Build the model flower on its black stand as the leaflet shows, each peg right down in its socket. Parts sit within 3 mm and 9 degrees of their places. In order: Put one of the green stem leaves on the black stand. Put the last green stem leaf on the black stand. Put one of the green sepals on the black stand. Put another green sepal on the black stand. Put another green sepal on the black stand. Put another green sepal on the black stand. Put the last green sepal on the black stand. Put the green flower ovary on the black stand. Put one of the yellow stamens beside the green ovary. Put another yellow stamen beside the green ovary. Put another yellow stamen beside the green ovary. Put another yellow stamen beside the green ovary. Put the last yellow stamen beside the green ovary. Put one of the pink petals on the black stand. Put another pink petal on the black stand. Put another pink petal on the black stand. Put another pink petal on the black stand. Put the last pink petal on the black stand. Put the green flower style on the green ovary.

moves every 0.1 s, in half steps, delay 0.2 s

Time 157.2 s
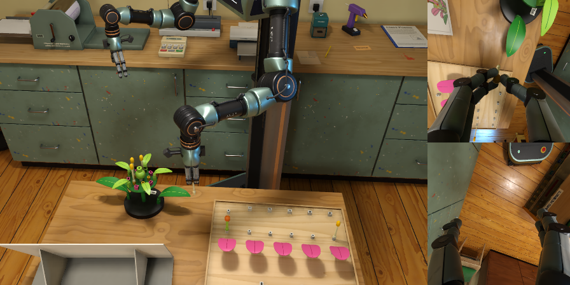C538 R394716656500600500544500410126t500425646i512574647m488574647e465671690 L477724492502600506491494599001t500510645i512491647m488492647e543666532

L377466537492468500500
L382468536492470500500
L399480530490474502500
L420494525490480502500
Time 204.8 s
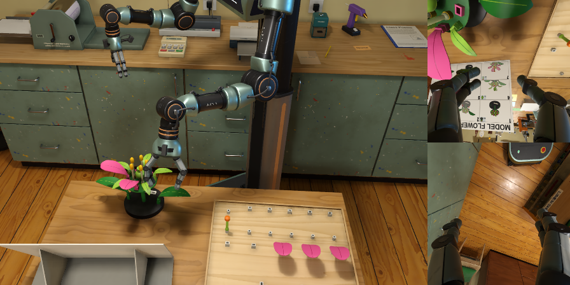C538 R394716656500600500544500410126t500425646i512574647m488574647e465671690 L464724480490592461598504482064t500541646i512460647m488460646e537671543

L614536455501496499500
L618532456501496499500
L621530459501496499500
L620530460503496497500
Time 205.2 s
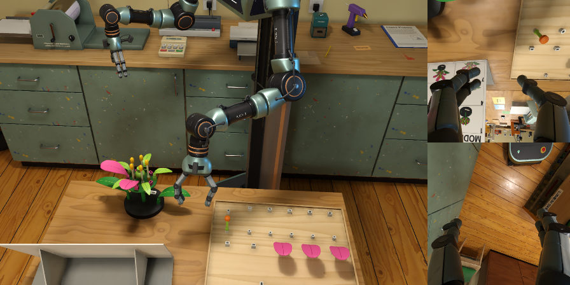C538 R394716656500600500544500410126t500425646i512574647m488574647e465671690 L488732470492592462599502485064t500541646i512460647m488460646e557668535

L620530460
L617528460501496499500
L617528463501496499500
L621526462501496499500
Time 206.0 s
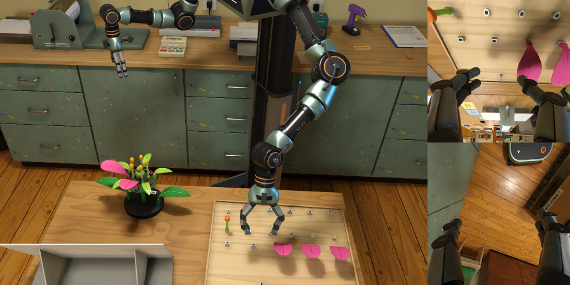C538 R394716656500600500544500410126t500425646i512574647m488574647e465671690 L538745453496593464600500490064t500541646i512460647m488460646e586648523

L547506489499498499500
L523502497
hold
hold
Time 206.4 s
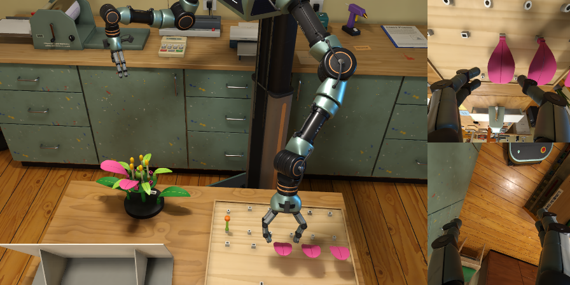C538 R394716656500600500544500410126t500425646i512574647m488574647e465671690 L552748449497593464600500491064t500541646i512460647m488460646e589644521

hold
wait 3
L499496504
hold
hold
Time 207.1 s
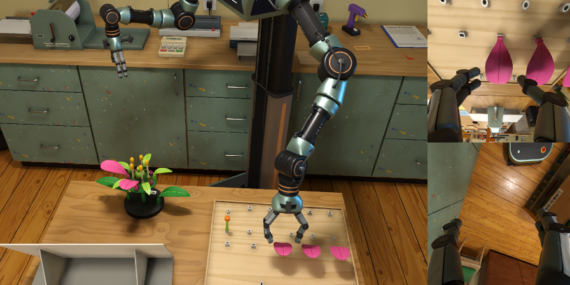C538 R394716656500600500544500410126t500425646i512574647m488574647e465671690 L553748449497593464600500492064t500541646i512460647m488460646e589644522

hold
L501506496
L501516493
L500522492
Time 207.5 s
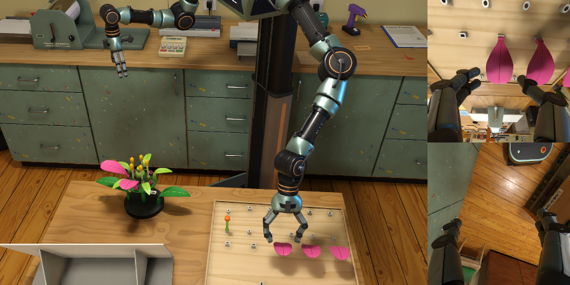C538 R394716656500600500544500410126t500425646i512574647m488574647e465671690 L552748449497593464600500491064t500541646i512460647m488460646e589644522

L500520494
L500516497
L501508499
L500502500
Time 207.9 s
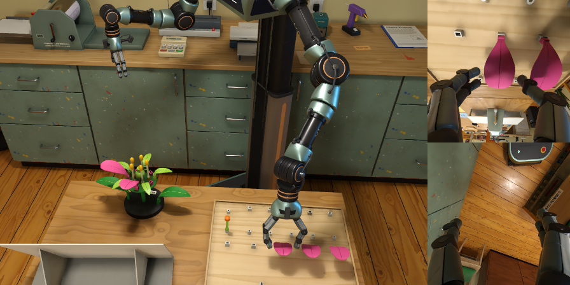C538 R394716656500600500544500410126t500425646i512574647m488574647e465671690 L552753447497593464600500492064t500541646i512460647m488460646e584649523

hold
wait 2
Lt500495500i500505500m500505500
hold
Lt500495500i500505500m500505500
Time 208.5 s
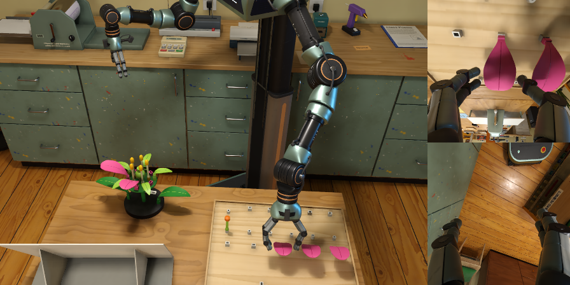C538 R394716656500600500544500410126t500425646i512574647m488574647e465671690 L552754447497593464600500492064t500541646i512460647m488460646e583650523

Lt500495500i500505500m500505500
Lt500495500i500505500m500505500
Lt500497500i500502500m500502500
Lt500495498i500504499m500502499
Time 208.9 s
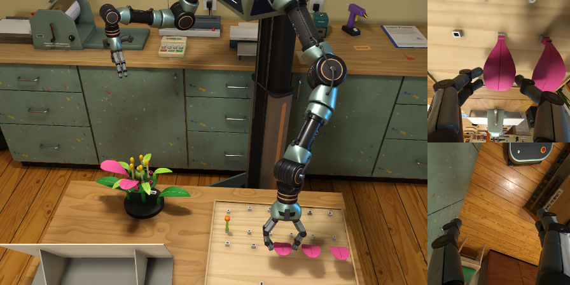C538 R394716656500600500544500410126t500425646i512574647m488574647e465671690 L552754447497593464600500492053t500536646i512466647m488466647e583650523

hold
Lt500493499i500506499m500504500
Lm500504500
Lt500494500
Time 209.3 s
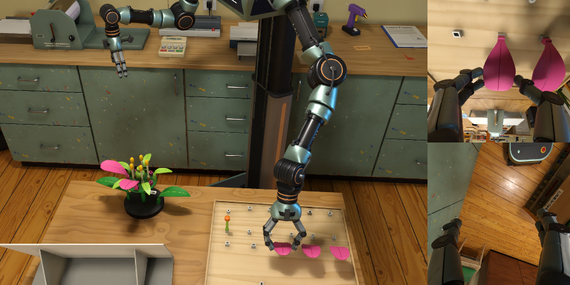C538 R394716656500600500544500410126t500425646i512574647m488574647e465671690 L552754447497593464600500492051t500534645i512466647m488467646e583650523

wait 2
L501478501
L500460503
L489452511504494501500
L471450527510482504500
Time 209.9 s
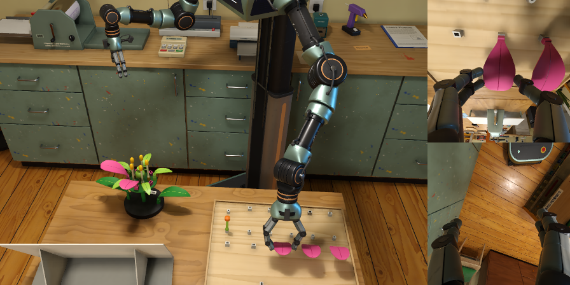C538 R394716656500600500544500410126t500425646i512574647m488574647e465671690 L552751446497593464600500492051t500534646i512466647m488467647e586647522

L443448547517462505500
L419448569523444505500
L409452579524436504500
L404452585524430504500
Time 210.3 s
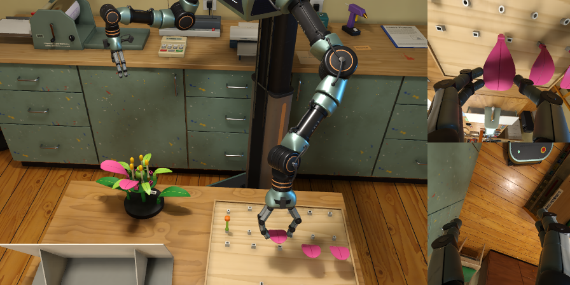C538 R394716656500600500544500410126t500425646i512574647m488574647e465671690 L544741454500596472599503510051t500534646i512466647m488467647e588641518

L402460589523430503500
L404468588521436501500
L402474589523438500500
L401480590521436495500
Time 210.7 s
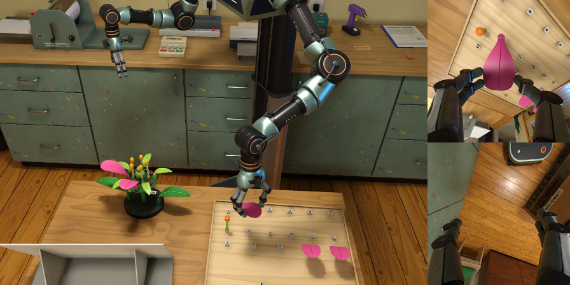C538 R394716656500600500544500410126t500425646i512574647m488574647e465671690 L524733471508599490583499556051t500534646i512466647m488467647e580649520

L405482595520434488500
L409480596517430483500
L411476597515428481500
L411472595514430483500
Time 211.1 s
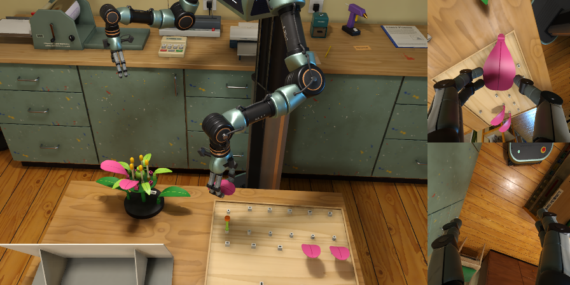C538 R394716656500600500544500410126t500425646i512574647m488574647e465671690 L504729491513599509547486587051t500534646i512466647m488467647e560663528

L404468588515436487500
L399464575514444494500
L392464565513446496500
L388466555510444493500
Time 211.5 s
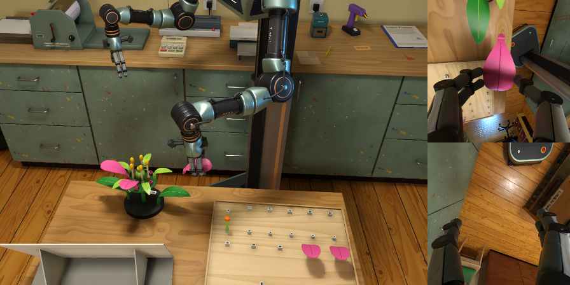C538 R394716656500600500544500410126t500425646i512574647m488574647e465671690 L486724508516596525505474596051t500534646i512466647m488467647e545668535

L389474540500438477500
L399486527488436458500
L425494519479446449500
L456500513475462451500
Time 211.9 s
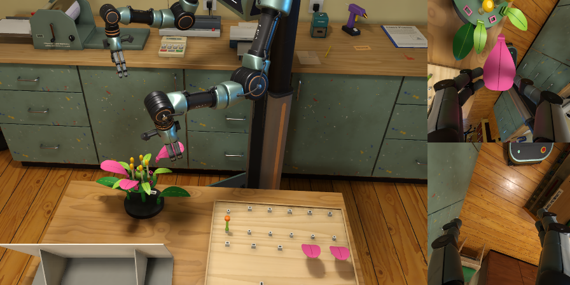C538 R394716656500600500544500410126t500425646i512574647m488574647e465671690 L460717520513593535457473586051t500534646i512466647m488467647e517664541

L485510507483478466500
L500518503491492486500
L506514500496498496500
hold
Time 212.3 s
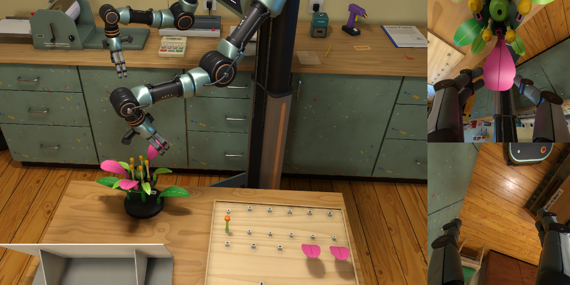C538 R394716656500600500544500410126t500425646i512574647m488574647e465671690 L451718522532590529433499575051t500534646i512466647m488467647e503657544

L503498500
hold
hold
hold
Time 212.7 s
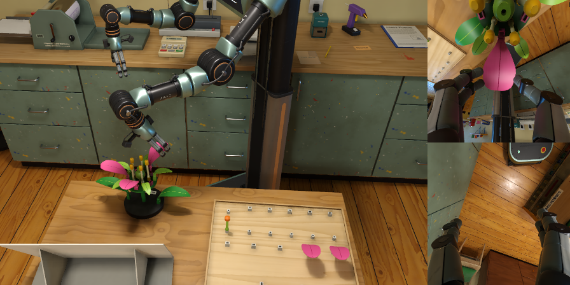C538 R394716656500600500544500410126t500425646i512574647m488574647e465671690 L452720522533590528433502574051t500534646i512466647m488467647e501656544

hold
hold
hold
hold
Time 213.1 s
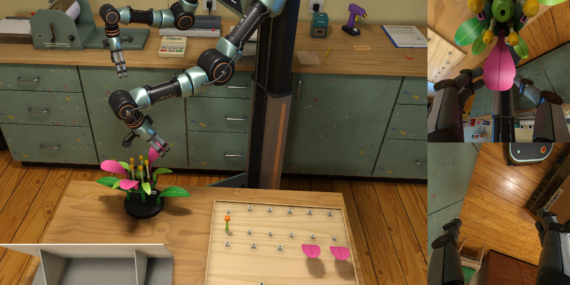C538 R394716656500600500544500410126t500425646i512574647m488574647e465671690 L452720522533590528433502574051t500534646i512466647m488467647e502656544

L504498499
hold
hold
hold
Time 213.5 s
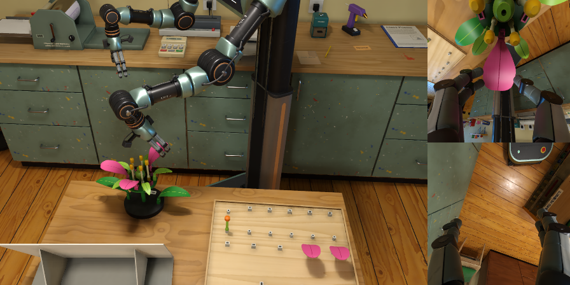C538 R394716656500600500544500410126t500425646i512574647m488574647e465671690 L452720522533590528433502574051t500534646i512466647m488467647e502656544

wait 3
L503500503
L503504503
L503506503
L503506503
L503506503
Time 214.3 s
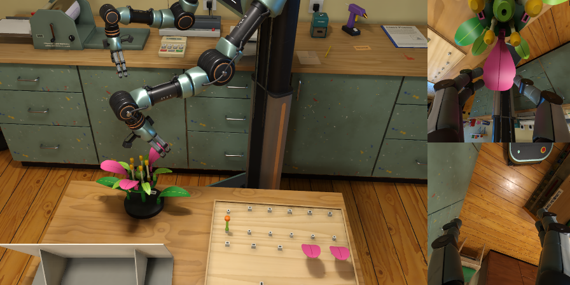C538 R394716656500600500544500410126t500425646i512574647m488574647e465671690 L452721522533590528433502574051t500534646i512466647m488467647e502656544

L503508500
L503508500
L503508500
L503508500
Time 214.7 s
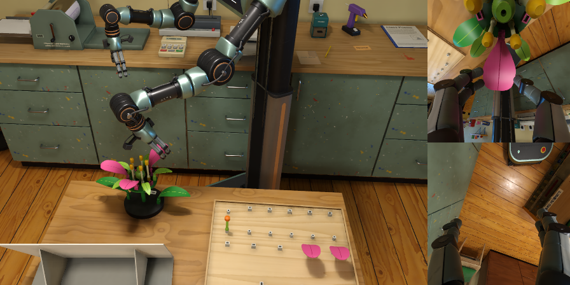C538 R394716656500600500544500410126t500425646i512574647m488574647e465671690 L452723522533590528433502574051t500534646i512466647m488467647e501656544

L501506499
L501504499
L501502501
hold
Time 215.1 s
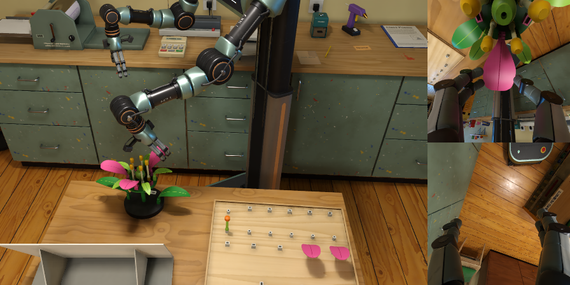C538 R394716656500600500544500410126t500425646i512574647m488574647e465671690 L452725522533590528433502574051t500534646i512466647m488467647e501655544

L503498500
hold
hold
hold
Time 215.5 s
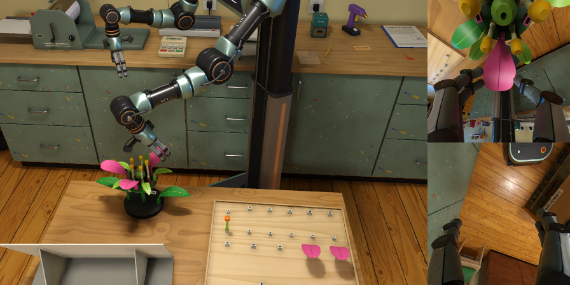C538 R394716656500600500544500410126t500425646i512574647m488574647e465671690 L452725522533590528433502574051t500534646i512466647m488467647e501655544

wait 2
Lt500496499i500504499m500503499
Lt500499500i500501500m500501500
Lt500501500i500499500m500499500
Lt500502500i500497500m500497500
Lt500503500i500496500m500496500
Lt500505500i500495500m500495500
Lm500495500
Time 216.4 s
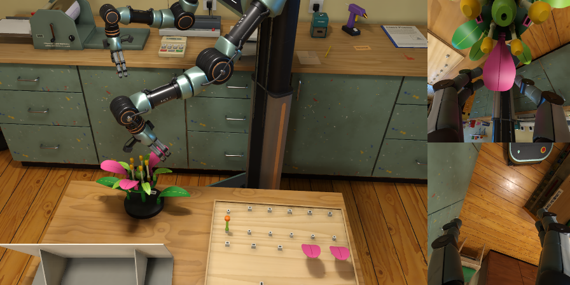C538 R394716656500600500544500410126t500425646i512574647m488574647e465671690 L452725522533590528433502574055t500536646i512464647m488465646e501655544

hold
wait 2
L501494501
L499484499
L498476490501502501500
